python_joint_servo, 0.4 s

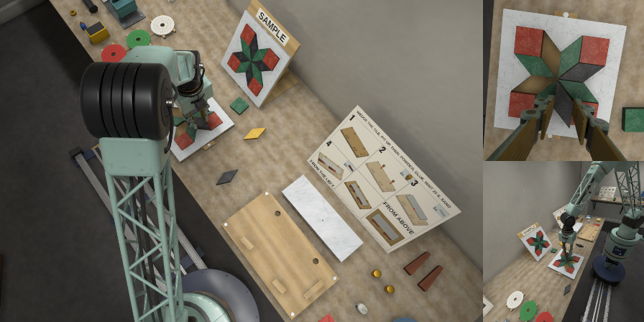R joints 40 36 109 0 35 -39, 586 -458 68, 0 0 -100, -1 -100 0, 37. Torso joints 55. Base. Camera 23 -239 1272, 27 -19 -94, -61 -79 -1
arm.servo_j([0.690, 0.622, 1.908, 0.001, 0.617, -0.683])
arm.gripper.move(0.037)
torso.move(0.055)
base.move(0.000, 0.000, 0.000)

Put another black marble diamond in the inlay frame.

arm.servo_j([0.689, 0.630, 1.911, 0.002, 0.604, -0.682])
arm.gripper.move(0.028)
